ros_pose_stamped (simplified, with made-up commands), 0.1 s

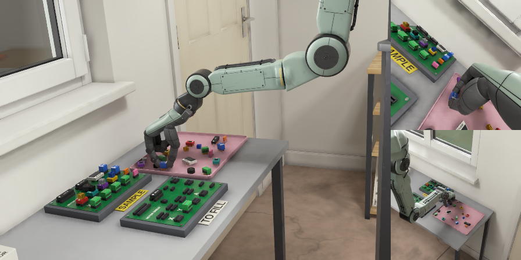R 512 285 29, 2 1 -100, 85 53 3, 6, tips 20 37 148, 22 71 150, 8 52 88, -13 48 78. Camera -623 1045 576, 75 -58 -32, -64 -77 -9
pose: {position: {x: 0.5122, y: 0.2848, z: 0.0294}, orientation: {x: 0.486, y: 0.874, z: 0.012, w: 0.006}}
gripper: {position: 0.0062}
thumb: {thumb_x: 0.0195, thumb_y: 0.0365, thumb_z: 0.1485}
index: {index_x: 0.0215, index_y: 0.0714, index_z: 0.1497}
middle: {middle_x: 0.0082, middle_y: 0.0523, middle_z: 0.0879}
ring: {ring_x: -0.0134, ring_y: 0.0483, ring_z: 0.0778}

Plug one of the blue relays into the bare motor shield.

pose: {position: {x: 0.5077, y: 0.2870, z: 0.0383}, orientation: {x: 0.512, y: 0.859, z: 0.011, w: 0.007}}
gripper: {position: 0.0000}
thumb: {thumb_x: 0.0215, thumb_y: 0.0536, thumb_z: 0.1435}
index: {index_x: 0.0235, index_y: 0.0574, index_z: 0.1447}
middle: {middle_x: 0.0082, middle_y: 0.0523, middle_z: 0.0839}
ring: {ring_x: -0.0134, ring_y: 0.0483, ring_z: 0.0738}
